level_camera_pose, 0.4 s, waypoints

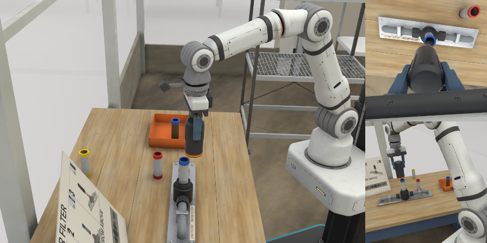R 50 614 1063, 1 100 0, -18 0 98, 52. Camera 1676, 1 48 88, 100 -3 0
R512654516501600500482500598052

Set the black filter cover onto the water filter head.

R505669518501600500484500599042
